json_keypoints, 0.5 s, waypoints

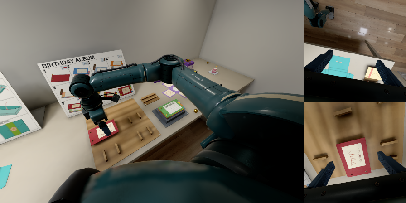R 442 -4 73, -1 -1 -100, -100 0 1, 110. L 164 571 236, 0 0 -100, 0 100 0, 110. Base. Head -33 44. Camera 98 -44 472, 61 -39 -69, -54 -84 0
{"right": {"points": [442.8, -2.7, 193.0, 506.8, -4.1, 72.5, 377.2, -3.6, 73.4]}, "left": {"points": [163.8, 571.2, 356.0, 163.9, 636.3, 236.0, 163.8, 506.3, 235.9]}, "base": [0.0, 0.0, 0.000], "head": [-0.570, 0.768]}

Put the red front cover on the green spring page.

{"right": {"points": [447.5, 22.3, 191.9, 511.9, 21.6, 71.7, 382.3, 21.9, 72.1]}, "left": {"points": [163.7, 571.1, 355.9, 163.8, 636.1, 235.9, 163.8, 506.1, 235.9]}, "base": [0.0, -0.1, 0.000]}
